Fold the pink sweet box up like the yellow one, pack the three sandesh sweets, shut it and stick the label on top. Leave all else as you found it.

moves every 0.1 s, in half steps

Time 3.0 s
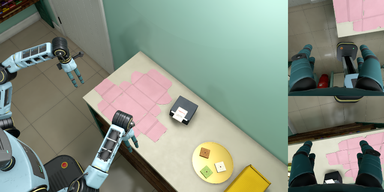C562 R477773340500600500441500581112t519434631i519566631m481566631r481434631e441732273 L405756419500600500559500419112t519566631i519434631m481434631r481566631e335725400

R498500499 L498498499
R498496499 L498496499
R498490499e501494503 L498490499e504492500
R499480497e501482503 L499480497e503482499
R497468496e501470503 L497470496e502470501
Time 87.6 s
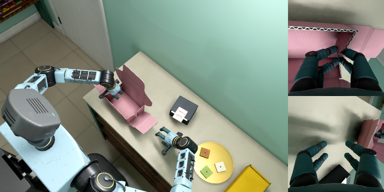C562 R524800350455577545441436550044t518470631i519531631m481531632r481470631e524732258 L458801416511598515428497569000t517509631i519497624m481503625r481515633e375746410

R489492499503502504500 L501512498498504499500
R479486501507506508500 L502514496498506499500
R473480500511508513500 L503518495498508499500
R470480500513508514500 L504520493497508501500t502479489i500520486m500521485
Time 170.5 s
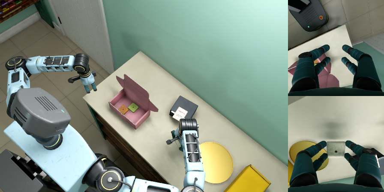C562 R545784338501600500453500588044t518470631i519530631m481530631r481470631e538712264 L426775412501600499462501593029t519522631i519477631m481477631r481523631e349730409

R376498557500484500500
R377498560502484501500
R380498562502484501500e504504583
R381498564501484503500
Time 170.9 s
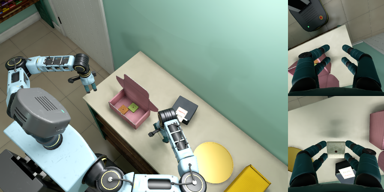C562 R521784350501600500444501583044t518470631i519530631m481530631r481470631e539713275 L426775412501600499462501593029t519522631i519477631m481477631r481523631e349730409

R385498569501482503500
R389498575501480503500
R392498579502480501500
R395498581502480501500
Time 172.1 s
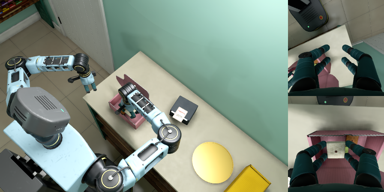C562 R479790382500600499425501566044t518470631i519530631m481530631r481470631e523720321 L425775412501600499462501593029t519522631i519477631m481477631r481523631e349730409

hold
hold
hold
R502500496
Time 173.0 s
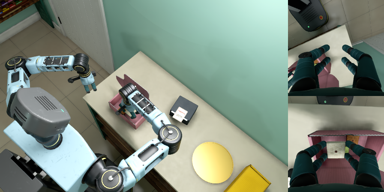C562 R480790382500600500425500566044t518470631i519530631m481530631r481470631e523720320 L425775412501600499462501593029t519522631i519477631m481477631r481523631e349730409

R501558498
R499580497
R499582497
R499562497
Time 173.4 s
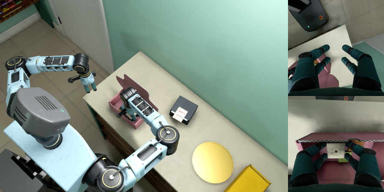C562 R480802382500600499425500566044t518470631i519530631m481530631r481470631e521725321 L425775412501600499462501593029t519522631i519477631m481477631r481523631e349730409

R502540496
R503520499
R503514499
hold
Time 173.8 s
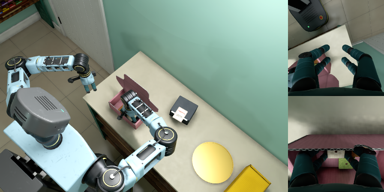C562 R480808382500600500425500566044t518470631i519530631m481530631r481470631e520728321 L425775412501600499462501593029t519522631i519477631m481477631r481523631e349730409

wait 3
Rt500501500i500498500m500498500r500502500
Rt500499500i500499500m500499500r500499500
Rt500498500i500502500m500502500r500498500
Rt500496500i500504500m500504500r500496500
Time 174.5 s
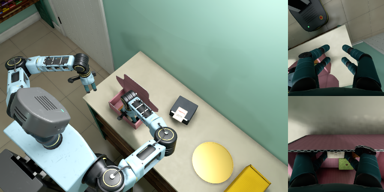C562 R480808382500600500425500566046t518469631i519531631m481530631r481468631e520728321 L425775412501600499462501593029t519522631i519477631m481477631r481523631e349730409

Ri500504500
hold
Ri500502500m500502500
hold
hold
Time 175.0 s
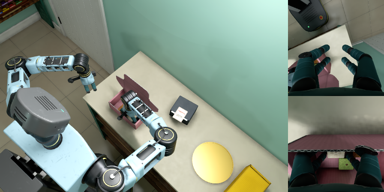C562 R480808382500600500425500566053t518466631i519535631m481534631r481466631e520728321 L425775412501600499462501593029t519522631i519477631m481477631r481523631e349730409

hold
R501486498
R501462498e508476502
R501440498
R499426497
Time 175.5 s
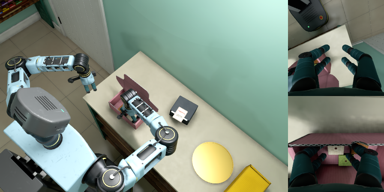C562 R480803382500600500425500566053t518466631i519535631m481534631r481466631e521725321 L425775412501600499462501593029t519522631i519477631m481477631r481523631e349730409

R499422497
R499420497
R505428494502494501500
R515444483504482500500
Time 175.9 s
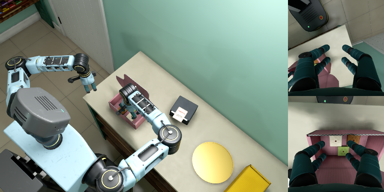C562 R480791382500600500425500566053t518466631i519535631m481534631r481466631e523720320 L425775412501600499462501593029t519522631i519477631m481477631r481523631e349730409

R526456475506472501500
R531462471509468500500
R534464470509466500500
R531464471509466500500
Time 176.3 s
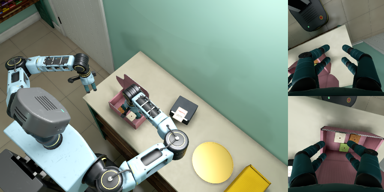C562 R485782378499600505414497551053t518466631i519535631m481534631r481466631e529716313 L425775412501600499462501593029t519522631i519477631m481477631r481523631e349730409

R526470475506472501500
hold
R506492492500494500500
hold
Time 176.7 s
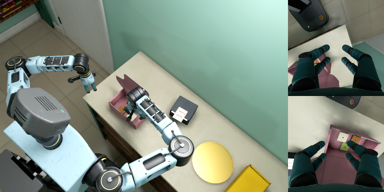C562 R488779375498600508408495540053t518466631i519535631m481534631r481466631e532714308 L425775412501600499462501593029t519522631i519477631m481477631r481523631e349730409

hold
hold
R499500497 B497502497
B488509488
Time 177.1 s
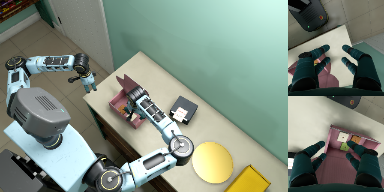C562 R489779375498600508409495540053t518466631i519535631m481534631r481466631e532714308 L426775412501600499463501593029t519522631i519477631m481477631r481523631e349730409

B478516479
B476517477
B484511484
hold
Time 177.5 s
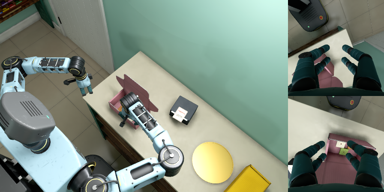C562 R481778367499600508411496545053t518466631i519535631m481534631r481466631e522714298 L420775407502600499468501595029t519522631i519477631m481477631r481523631e345730410

hold
hold
hold
hold
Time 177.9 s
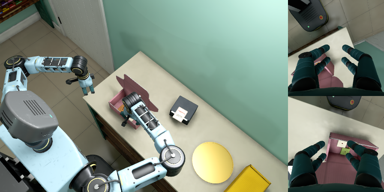C562 R484779368498600507411495546053t518466631i519535631m481534631r481466631e522714298 L423776408500600499468501595029t519522631i519477631m481477631r481523631e346730410

hold
hold
hold
hold
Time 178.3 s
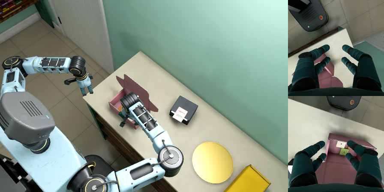C562 R483779368499600508411495545053t518466631i519535631m481534631r481466631e522714298 L422775408501600499468501595029t519522631i519477631m481477631r481523631e346730410

hold
hold
hold
R508488497504486500500t500507501i500493500m500493500r500507500 L508490506500512496500m500501500r500499500
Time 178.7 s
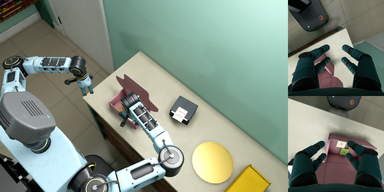C562 R483779368499600508411495545053t518466631i519535631m481534631r481466631e522714298 L422775408501600499468501595029t519522631i519477631m481477631r481523631e346730410

R519478498507472499500t500512501i500488500m500488500r500512500 L516482517499522493500t500497499i500505499m500506498r500494498
R526470498511460501500t500512500i500488500m500488500r500512500 L521476524499532488500t500498501i500503501m500503500r500497500
R526468498511456501500t500503499i500496499m500496499r500504499 L523474525497534487500t500498500i500503500m500504499r500496499
R526468498512456499500t500504499i500493499m500493499r500507499 L523474525497534487500t500499501i500500501m500499501r500500501
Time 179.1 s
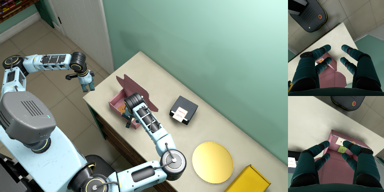C562 R486774368496599512404493527031t518477631i519524631m481524631r481476631e524713294 L425772412506600498484503599024t519520631i519480631m481481631r481519630e346729410

R526468498512456499500t500502500i500497500m500498500r500502500 L523472525497534487500
R528470499512458499500t500504499i500494499m500495499r500505499 L523474525499534488500
R528470499511458501500t500499500i500500501m500501500r500499500 L523474525500534487500r500501500
R528470499511458501500t500502500i500495499m500495499r500504499 L524474524500534487500
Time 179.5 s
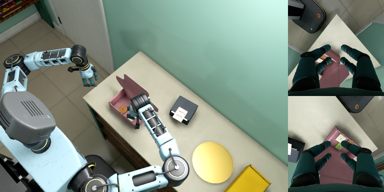C562 R491769368492598518400492500024t518480630i519520631m481520630r481480630e526711288 L429768416512599494504505600024t519520631i519480631m481480631r481520631e348728411

R529470501511458501500t500499501i500501500m500501501r500499501 L526476525498534486500
R530472502512458499500t500502500i500495499m500496500r500504500 L528476524497534487500
R533474506512456499500t500500501i500502501m500501501r500499501 L533478524497534487500
R536478509512456499500i500502500e503494486 L539480520499534488500
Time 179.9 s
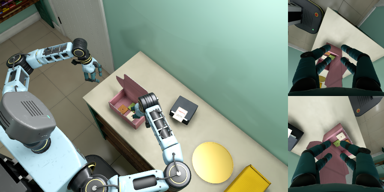C562 R495765369488597521403492478021t518480631i519517631m481518631r481481631e527711284 L434764420518598490523506597024t519520631i519480631m481480631r481520631e351728412

R539480511512456499500e502492492 L544484519499534488500
R542484515512458499500t500500499 L553486516500532487500
R545486517512458499500t500500499 L559490512498532486500
R549490523512458499500 L569490511498534486500
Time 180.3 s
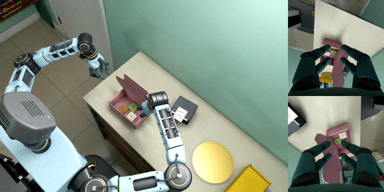C562 R502762372482595523412495453024t518480631i519520631m481519631r481480631e527710283 L442761424522596485543504590024t519520631i519480631m481480631r481520631e360729414

R551492527512456499500 L574494509497534487500
R553496528512456499500 L579496509499534488500
R551496527512460499500 L575498507499532488500
R534498517507472499500 L552498504500522491500
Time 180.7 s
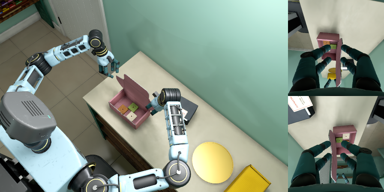C562 R511760376475594524427498431024t518480631i519520631m481520631r481480631e526711287 L455761426525594478561502579024t519520631i519480631m481480631r481520631e373730415

hold
R502498501
hold
hold
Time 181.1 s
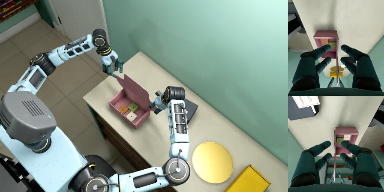C562 R515760378473593524434500425024t518480631i519520631m481520631r481480631e526712288 L460760426527593476566500575024t519520631i519480631m481480631r481520631e376730414

R495522506 L507522495
R489546512 L516544490
R485564517 L521562486
R485562517500502500500 L519562485500498500500
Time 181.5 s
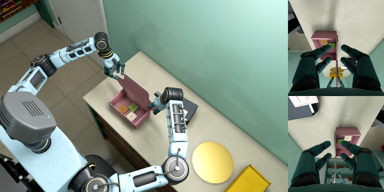C562 R513766380473593523434500425024t518480631i519520631m481520631r481480631e525714290 L462766425526593476566501575024t519520631i519480631m481480631r481520631e377732413

R487542511 L513544489
R493520505
hold
R499500497
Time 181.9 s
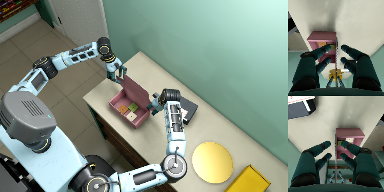C562 R512772382473593524433500425024t518480631i519520631m481520631r481480631e524717292 L464772424527593476566501576024t519520631i519480631m481480631r481520631e378734412

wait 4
R496498498
hold
hold
hold
R499498497t500504500i500496500m500495500r500505500 Lt500494500i500506500m500506500r500495500
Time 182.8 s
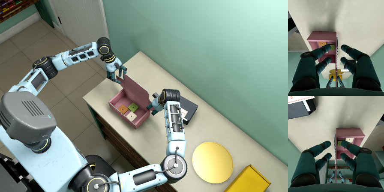C562 R512772382473593524433500425024t518480631i519520631m481520631r481480631e524717292 L464772424527593476566501576024t519520631i519480631m481480631r481520631e378734412

hold
Rt500504500i500496500m500495500r500505500 Lt500494500i500506500m500506500
Rt500504500i500496500m500494500r500505500 Lt500494500i500506500m500506500r500495500
Rt500504500i500496500m500495500r500505500 Lt500494500i500506500m500506500r500495500
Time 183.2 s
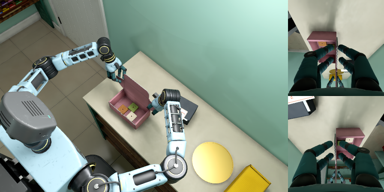C562 R512772382473593524433500425015t518485631i519516631m481514631r481486631e524717292 L464772424527593476565501576010t519512632i519486631m481486631r481515631e378734412

Rt500504500i500496500m500495500r500505500 Lt500494500i500506500m500506500r500495500
Rt500504500i500496500m500494500r500505500 Lt500494499i500506499m500506499r500495500
Rt500504500i500496500m500495500r500505500 Li500506499m500506499r500495500
Rt500504501i500496501m500495500r500505500 Lt500499499i500501499m500501499r500495500
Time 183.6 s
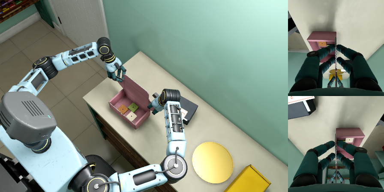C562 R512772382473593524433500425004t518490631i519511631m481508632r481491632e524717292 L464772424527593476566500576000t519507632i519491632m481492631r481509631e378734412

Rt500504500i500496500m500499499r500501499 Lt500498499i500502499m500501499r500499499
Rt500505500i500495500r500500499 Lt500490496i500513494m500513494r500489494
Rt500502499i500498499m500495498r500504499 Lt500483491i500525486m500524486r500478487
Rt500508496i500487494m500483493r500515494 Lt500479488i500531480m500530481r500472482
Rt500516491i500476486m500473485r500526486 Lm500529481
Rt500520488i500470480m500468479r500531479
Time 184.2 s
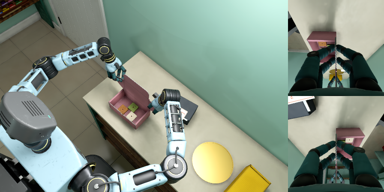C562 R512772382473593524433500425000t518494631i519507631m481507631r481493631e524717292 L464772424527593476566501576000t519506631i519493631m481494630r481507630e378734412

Ri500471481
hold
Rr500530480
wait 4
R497498496500502500500e500494504 L497498496500498500500
R494498495500516500500e503492495 L495498493500484500500
R491498491500530500500e506492485 L492498489500470500500
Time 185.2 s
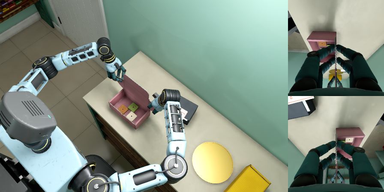C562 R512772382473593524433500426000t518494630i519507631m481506631r481494631e524716291 L464772424527593476565501576000t519506631i519493631m481494630r481507630e377734412

R488498489500542500500 L489498486501458498500
R486498488500544500500 L490498484501456498500
R486498488501546498500 L490498484501454498500
R485500490503546499500 L491500482501454498500
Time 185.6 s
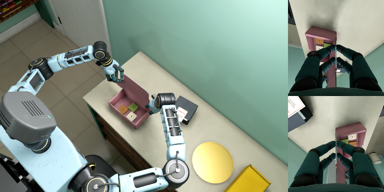C562 R510772380481593530415500447000t518494630i519507631m481507631r481494631e526715287 L463772422533593485542500591000t519506631i519493631m481494630r481507630e372736412

R481500488504546497500 L492500480502454496500
R480502487506546497500 L491500478505454494500
R480500487507546495500 L491500478505456494500
R479500489508546497500 L491500478504456493500
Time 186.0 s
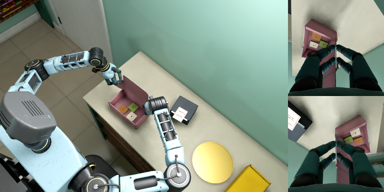C562 R508772379491593536405503468000t518494630i519507630m481507631r481494631e526715283 L462772419537593496519497598000t519506631i519493631m481494630r481507630e366738411

R480500492505546498500e501494498 L495500479501454494500e486504497
R480502494504546500500 L497500480501454494500
R482502495504546500500 L498500481500454496500
R481502497506546501500 L500500482500454496500
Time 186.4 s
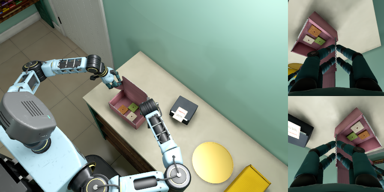C562 R504772378504591541400505499000t518494630i519507630m481507631r481494631e527714283 L461772416540591509489495599000t519506631i519493631m481494630r481507630e364739411

R481502497506546501500 L500500482500454496500
R482500500506546501500 L500500482501454494500
R482502500506546501500 L501502480500454491500
R482502500507546499500 L501502480501454489500
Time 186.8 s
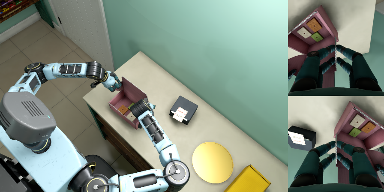C562 R502773378514590541403504523000t518494630i519507630m481507631r481494631e526716286 L461773414538590519465495594000t519506631i519493631m481494630r481507630e366741409

R480502499509546500500 L501502480503454490500
R480504499512546499500 L501502480503454490500
R479506496514544498500 L502504479505456487500
R479508493516542495500e491512527 L500508478508458484500
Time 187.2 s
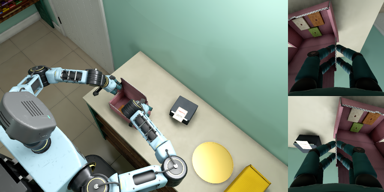C562 R499773378525588541412503548000t518494630i519507630m481507631r481494631e524718291 L462773411537588530441497581000t519506631i519493631m481494631r481506630e369745407

R479512493521540490500 L497510476511462479500
R478514491524536488500 L493514474515466476500
R478518486531528484500 L489518474519472472500
R477522484532520481500 L486522475525480470500
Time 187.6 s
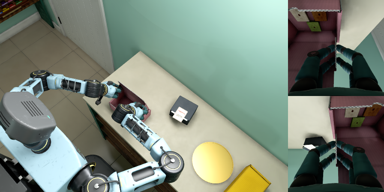C562 R495776377542579545427499568000t518494630i519507630m481507631r481494631e522722295 L461776407540579547423501564000t519506631i519493631m481494631r481506630e369750404

R479526480535510475500 L483526476530490468500
R482530479534504470500 L482530479534498470500i500530480r500474484
R482532477533498467500 L481534481535502471500
R484534478531494466500 L480534483536506474500
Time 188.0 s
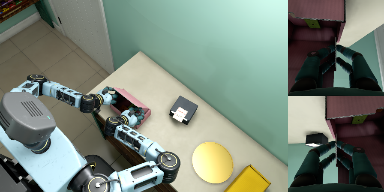C562 R492780374555561558429497571000t518494630i519507630m481507631r481494631e520728296 L459780403550561562421503561000t519506631i519493631m481493631r481506630e362754400

R486534479531494466500 L481536485538508475500
R489534483530494468500 L482536486535508475500
R491524486521496477500 L488526489525506482500
Rt500518490
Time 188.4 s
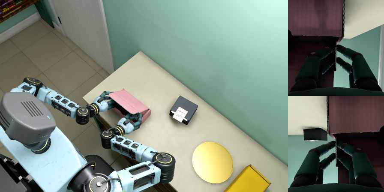C562 R490785371562539568426498567000t518494630i519507630m481507631r481494631e517735297 L456785401560539570424502565000t519506631i519493631m481494631r481506630e355756397

hold
L498502499502500501500
hold
hold
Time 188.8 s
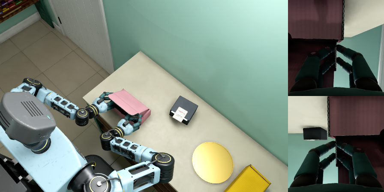C562 R490786371562537569426499567000t518494630i519507630m481507631r481494631e517736297 L456785401561537570424501565000t519506631i519493631m481494631r481506630e355756396

Rt500514493i500478487m500475485r500523486
Rt500505498i500492496m500491496r500508496
Rt500499500i500501500m500501500r500499500
Rt500497500i500503500m500503500r500497500
Rt500496500i500505500m500504500r500495500
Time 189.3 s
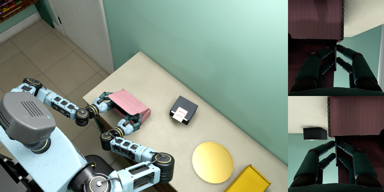C562 R490786371562537569426499567001t518491631i519509631m481509632r481492631e517736297 L456786401561537570424501565000t519506631i519493631m481494631r481506630e355756396

R498498499t500483499i500517500m500517499r500482499
Rt500481499i500515500r500484500e502492505
Rt500488500i500511500m500512499
Rt500497500m500504499
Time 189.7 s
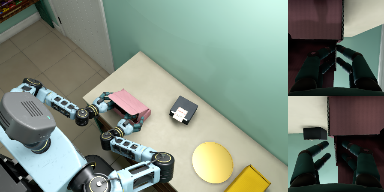C562 R490786371562537569426499567034t518474630i519523631m481524631r481477631e517735298 L456786401561537570424501565000t519506631i519493631m481494631r481506630e355756396

Rm500501500
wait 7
Lm500530480
R495496493
R472480467502498501500
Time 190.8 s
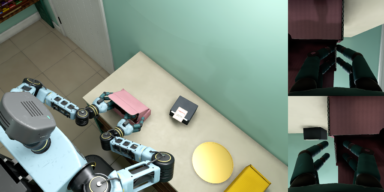C562 R490785370562537569426499567035t518474631i519525631m481525631r481475631e517735298 L456786401561537570424501565000t519506631i519493631m481494631r481506630e355756396

R449464442503498504500
R444456439509502514500
R452458457516508526500
R465462477520514535500
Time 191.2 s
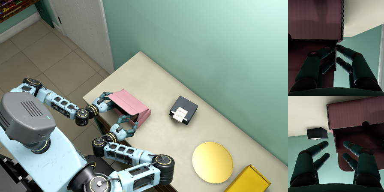C562 R481778362559540570428487568035t518474631i519525631m481525631r481475631e517737296 L456786401561537570424501565000t519506631i519493631m481494631r481506630e355756396

R471464487524516537500e497512492
R476466490524516537500
R477468493524516537500
R477470493523516539500
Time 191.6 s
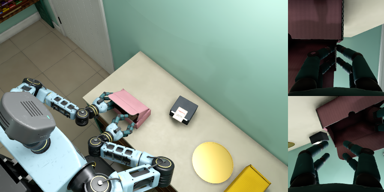C562 R477773360557544570441463571035t518474631i519525631m481525631r481475631e516739294 L456786401561537570424501565000t519506631i519493631m481494631r481506630e355756396

R476470494523516539500
R479472498523514539500
R480476503524514537500
R483480507524516537500e496514495
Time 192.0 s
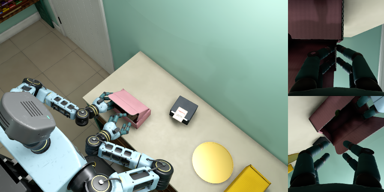C562 R473768360552547571459441569035t518474631i519525631m481525631r481475631e515742292 L456786401561537570424501565000t519506631i519493631m481494631r481506630e355756396

R483482511524516537500
R486484513524516537500
R485484515523514539500
R488486514523514539500
